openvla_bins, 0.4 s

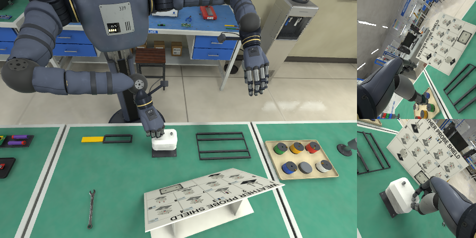R -90 58 708, -8 59 80, 55 70 -46, 6, tips 13 32 125, 19 60 126, 6 45 70, -10 42 62, -21 40 56. L 269 -125 636, 20 81 55, 13 -57 81, 92, tips 15 6 124, 21 -101 125, 4 -100 126, -12 -101 122, -27 -97 106. Camera 763, 8 -59 -80

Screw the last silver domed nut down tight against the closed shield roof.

128 128 128 128 128 128 0 128 136 127 129 121 127 128 128 128 128 128 128 128 128 128 128 128 128 128 128 128 242 128 128 128 128 128 128 128 128 128 128 128 128 128 128 128
